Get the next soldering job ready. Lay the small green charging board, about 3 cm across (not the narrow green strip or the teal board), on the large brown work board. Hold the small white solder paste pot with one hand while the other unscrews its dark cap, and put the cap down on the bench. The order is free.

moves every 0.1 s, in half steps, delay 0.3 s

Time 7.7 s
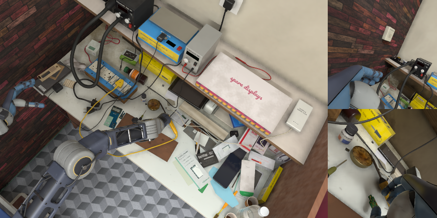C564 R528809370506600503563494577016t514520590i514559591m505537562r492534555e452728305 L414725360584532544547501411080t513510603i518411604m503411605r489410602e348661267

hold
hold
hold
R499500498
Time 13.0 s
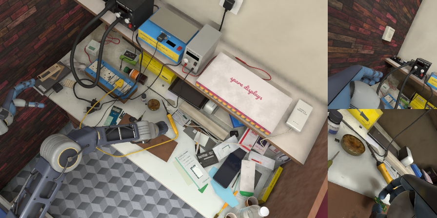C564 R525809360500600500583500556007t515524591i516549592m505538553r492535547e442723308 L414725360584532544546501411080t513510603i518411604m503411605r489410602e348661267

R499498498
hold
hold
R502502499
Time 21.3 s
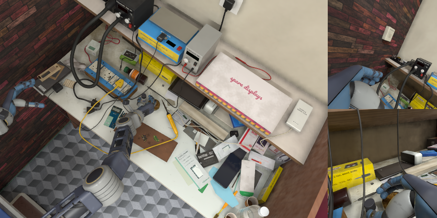C564 R508800398486552584599499517033t513517604i520562605m505562605r492534556e475735286 L414725360584532544546501411080t513510603i518411604m503411605r489410602e348661267

R497506511
R496502506
hold
R499498498
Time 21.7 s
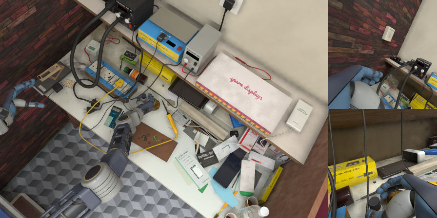C564 R508803401486553584599500517033t513517604i520562606m505561605r492534556e473738289 L414725360584532544546501411080t513510603i518411604m503411605r489410602e348661267

Rt500504500i500494500m500495500
hold
Rt500504500i500494500m500495500
Rt500504500i500494500m500495500
Ri500494500m500495500
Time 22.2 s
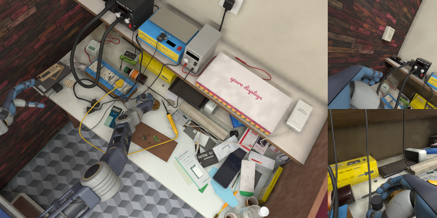C564 R507803402486553584599500517031t513517604i520561606m505560605r492534556e473738290 L414725360584532544547501411080t513510603i518411604m503411605r489410602e348661267

Rt500504500i500494500m500495500
Rt500499500i500497500m500495500
Rt500501500i500497499m500499500
Rt500506499i499495499m500498499r500500499
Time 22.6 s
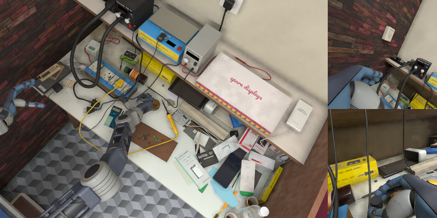C564 R507803402486553584599500517020t513522604i520554606m505554605r492534556e473738290 L414725360584532544547501411080t513510603i518411604m503411605r489410602e348661267

Rt501512498i499494498m500496498r500500497
Rt501513497i499493498m500495498
Rt501514497i499492498m500494498
Rr500500498
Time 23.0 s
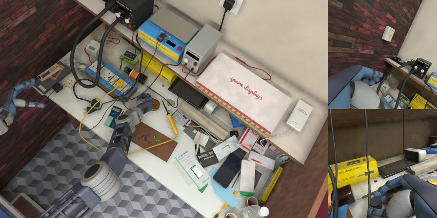C564 R507803402486553584599500517018t513521605i520551606m505551605r492534556e473738290 L414725360584532544547501411080t513510603i518411604m503411605r489410602e348661267

Rr500500498
Rt501514496i498492497m499493497r500500498
hold
Ri498491497r500500498
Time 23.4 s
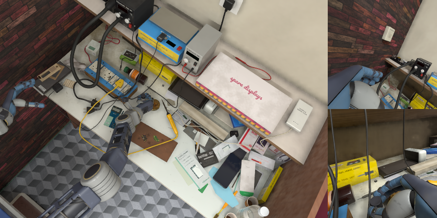C564 R507803402486553584599500517016t513522605i521550606m506551605r492534553e473738290 L414725360584532544547501411080t513510603i518411604m503411605r489410602e348661267

hold
hold
Rr500501498
Li499500500m500508500r500503501
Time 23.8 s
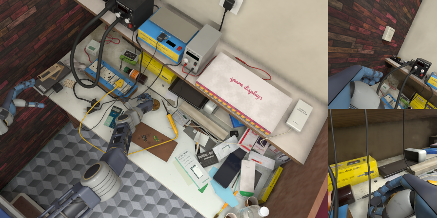C564 R507803402486553584599500517015t513522605i520550606m505551605r492534550e473738290 L414725360584532544547501411080t513510603i518411604m503411605r489410602e348661267

Li497500500m500529494r500520500
Li496500500m501546476r501549484
Rr500501499 Li496500500m502542464r502551462
Lm503523467r502533458
Lm501507482r501510471
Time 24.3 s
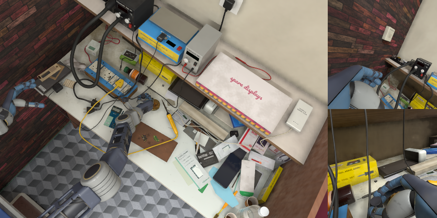C564 R507803402486553584599500517015t513522605i520550606m505551605r492535548e473738290 L414725360584532544546501411077t513510603i516411604m503430603r489423603e348661267

Lm500502493
Lm500501495r500500495
R498494496 L507498501500502504500t500493501i500507500r500500496
R495488494500502500500 L530502514503510514500t500489498i500515492
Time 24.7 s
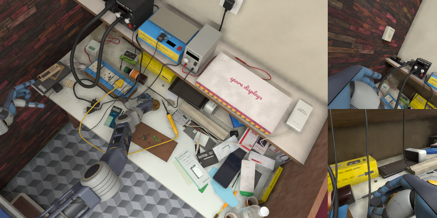C564 R507803402486553584599500517015t513522605i520550606m505551605r492536547e473738290 L414725360584532544547501411061t513510603i513411604m505463566r491467560e348661267

R490482489500506500500 L557506527505518527500t500488494i500515489
R484488486500514500500 L580508538505526540500t500488488i500512488
R480494483500520500500 L596512543507534548500t500489488i501510493
R477498482500524500500e488486511 L603518544510538551500t500488492i500504497
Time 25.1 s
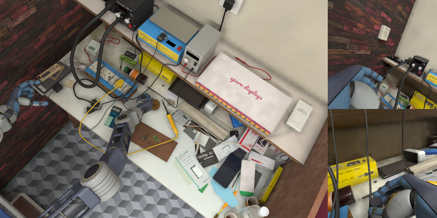C564 R507802401487553584599500515015t513522605i520550606m505551605r492536547e473737290 L419726363583538540542506409045t513502603i513424601m505464562r491467555e350661269

R475498481500528500500 L606524540512540550500t500494496i500504499
R474500480500528500500 L604528537512544550500i500503500
R474500480500528500500 L600530534513546547500t500497499i500504499
R474498480500530500500 L596534530514548545500t500501500i500501500
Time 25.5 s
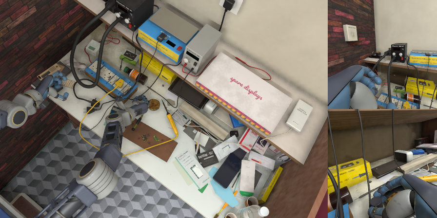C564 R503801398498553585600500502015t512522605i520550606m505551605r492536547e470732291 L438730371574562525516520403027t513489592i513434591m505464562r491467555e362662282

R474498480500528500500 L590538526515550542500t501495500i501505499
R476498483500524500500 L584540524517552538500t500501501i500500501
R479500486500520500500 L579542523517554534500t501496499i501505499
R485502488500514500500 L572544522516554532500t500501500i499498501
